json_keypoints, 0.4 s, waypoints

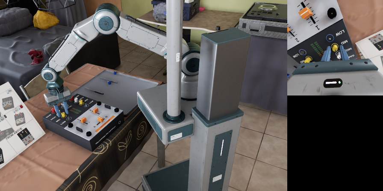R 278 566 101, 0 1 -100, -22 98 1, 29. Base. Camera -800 528 842, 78 -28 -56, -37 -93 -6
{"arm": {"points": [277.9, 564.3, 220.5, 283.8, 541.5, 100.3, 272.9, 589.7, 100.8]}, "base": [0.0, 0.0, 0.000]}

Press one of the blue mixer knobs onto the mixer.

{"arm": {"points": [301.9, 544.0, 250.5, 305.8, 520.7, 130.3, 299.3, 569.7, 130.8]}, "base": [0.1, 0.1, -0.001]}
